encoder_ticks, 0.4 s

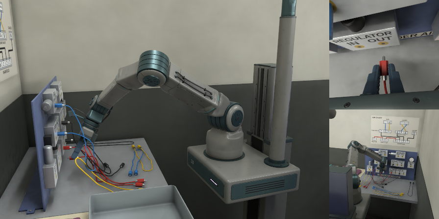R joints -20 55 -62 106 97 60 -81, 634 -163 99, 52 14 -84, -7 -98 -20, 14. Torso joints 521. Base. Camera 648 1034 555, -30 -92 -23, -95 31 -1
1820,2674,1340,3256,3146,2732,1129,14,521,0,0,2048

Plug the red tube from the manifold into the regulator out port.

1847,2697,1359,3186,3141,2731,1159,0,521,0,0,2048
